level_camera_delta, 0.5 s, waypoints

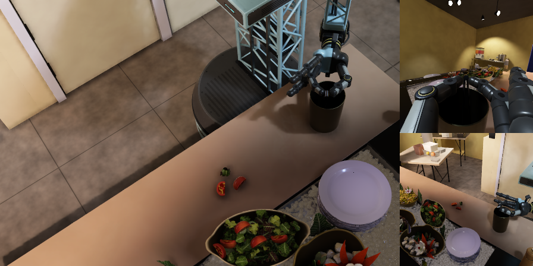R 228 1321 927, -21 -15 -97, -98 -1 21, 11, tips 0 -20 175, 30 103 173, 0 14 178, -30 106 171. Camera 1506, -10 85 52, 99 12 0

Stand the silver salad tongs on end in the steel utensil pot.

R506428532500500500546t500476501i500521483m500525500r500518486
